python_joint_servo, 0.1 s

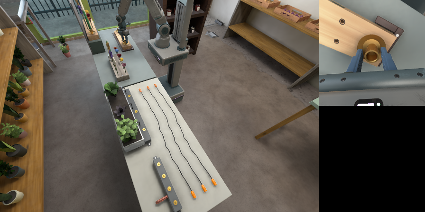R joints 13 24 -24 127 18 32 100, 382 -221 80, 0 -1 -100, -48 87 0, 38. Torso joints 549. Base. Camera 712 1116 873, -28 -48 -83, -88 47 4
arm.servo_j([0.230, 0.427, -0.425, 2.217, 0.314, 0.553, 1.746])
arm.gripper.move(0.038)
torso.move(0.549)
base.move(0.000, 0.000, 0.000)

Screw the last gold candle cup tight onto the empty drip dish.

arm.servo_j([0.350, 0.409, -0.286, 2.217, 0.211, 0.539, 1.291])
